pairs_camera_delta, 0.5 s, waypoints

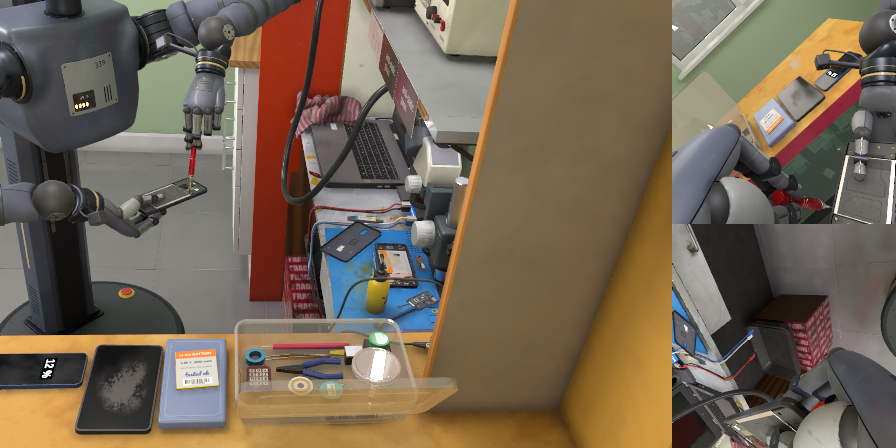R -356 -43 1457, 68 -47 56, 13 83 54, 2, tips 15 37 124, 21 54 125, 4 53 126, -12 50 120, -27 49 109. L -283 -163 1432, -12 89 45, 4 -45 89, 0, tips 14 -38 125, 25 -53 126, 5 -49 124, -10 -42 59, -22 -41 53. Camera 1711, 10 -83 -55

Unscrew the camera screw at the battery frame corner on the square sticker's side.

R: position x=+0 y=+0 z=+0 rotation rx=+0.0 ry=+0.0 rz=-0.1 grip=-2 thumb thumb_x=+3 thumb_y=+28 thumb_z=-12 index index_x=-2 index_y=-21 index_z=-11 middle middle_x=+0 middle_y=-5 middle_z=-2 ring ring_x=+1 ring_y=-5 ring_z=-2 little little_x=+0 little_y=+0 little_z=+0 | L: position x=-1 y=-1 z=-2 rotation rx=+5.7 ry=-1.6 rz=-2.0 thumb thumb_x=+1 thumb_y=-7 thumb_z=-2 index index_x=-2 index_y=+4 index_z=-2 middle middle_x=+0 middle_y=+0 middle_z=+0 little little_x=+1 little_y=+0 little_z=+0
